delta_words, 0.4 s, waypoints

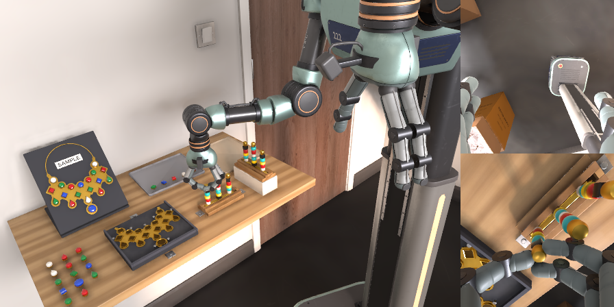R -125 661 952, 0 100 0, 100 0 -6, 1, tips 0 -11 129, 12 13 131, -12 1 128. L 163 244 427, 0 100 0, -29 0 96, 126, tips 0 75 145, 12 -74 147, -12 -74 147. Base. Camera 739, -4 49 87, 100 8 0

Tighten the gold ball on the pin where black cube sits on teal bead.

R left 2 away 1 cw 14 close 1t500508496i500488495m500498499 L right 0 tipaway 0 B500500500
